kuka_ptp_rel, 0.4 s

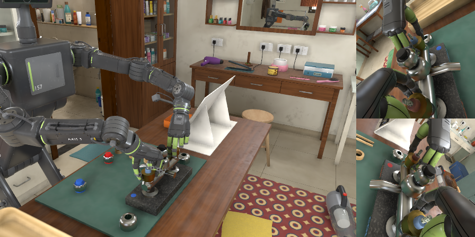R joints 72 19 -60 48 89 -68 -49, 644 -102 118, 1 2 -100, 38 92 2, 35, tips 20 23 124, 23 74 125, 5 73 126, -10 41 56, -22 41 51. L joints 82 16 -84 42 110 -61 -52, 645 70 123, -1 -1 -100, -35 94 0, 36, tips 15 -21 124, 24 -72 125, 6 -71 125, -10 -43 56, -22 -42 51. Torso joints 446. Base. Camera 1076 -746 652, -42 82 -40, 88 47 3

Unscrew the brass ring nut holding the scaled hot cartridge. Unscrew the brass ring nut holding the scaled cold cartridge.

R: PTP_REL {A1 0.53, A2 -1.10, A3 0.42, A4 -2.60, A5 1.00, A6 -1.83, A7 -4.09}
R: GRIP(20.3)
R: SET_thumb({thumb_x -1.2, thumb_y -0.1, thumb_z 0.1})
R: SET_index({index_x 0.4, index_y 0.6, index_z 1.0})
R: SET_ring({ring_x 0.4, ring_y 1.4, ring_z -0.4})
R: SET_little({little_x -0.4, little_y 0.9, little_z -0.9})
L: PTP_REL {A1 0.00, A2 -0.08, A3 0.01, A4 -0.13, A5 0.01, A6 -0.03, A7 -0.06}
L: GRIP(21.1)
